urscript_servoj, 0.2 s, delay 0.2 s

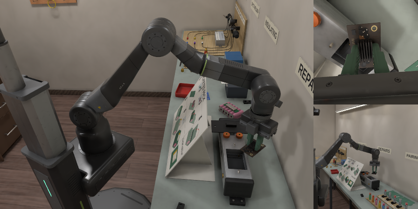R joints 69 52 54 0 74 -48, 232 -624 152, 0 0 -100, -36 -93 0, 21. Torso joints 443. Base. Camera -488 -692 787, 70 45 -56, 51 -86 -6
servoj([1.1990, 0.9135, 0.9407, -0.0028, 1.2878, -0.8301])
rq_move(207)
set_torso([0.443])
set_base([0.000, 0.000, 0.0000])

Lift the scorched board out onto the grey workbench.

servoj([1.1717, 1.0475, 0.7405, -0.0066, 1.3530, -0.1172])
rq_move(255)
